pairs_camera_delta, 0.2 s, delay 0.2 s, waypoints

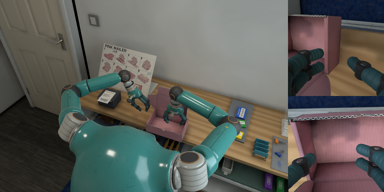R 174 146 1323, 6 68 73, -92 -25 31, 60, tips 0 -39 146, 12 38 147, -12 38 147. L -5 75 1378, 44 78 44, -80 12 59, 34, tips 0 26 145, 12 -26 146, -12 -26 147. Base. Camera 1890, -1 -76 -65

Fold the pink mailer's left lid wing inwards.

R: position x=-13 y=+11 z=+21 rotation rx=+0.9 ry=-1.0 rz=+1.1 grip=+8 thumb thumb_x=+0 thumb_y=-4 thumb_z=+0 index index_x=+0 index_y=+4 index_z=+0 middle middle_x=+0 middle_y=+4 middle_z=+0 | L: position x=-23 y=-7 z=+22 rotation rx=-4.2 ry=+5.6 rz=-5.7 grip=-9 thumb thumb_x=+0 thumb_y=-5 thumb_z=+0 index index_x=+0 index_y=+5 index_z=+0 middle middle_x=+0 middle_y=+5 middle_z=+0 | base forward=+0 left=+0 turn_left=+0.0
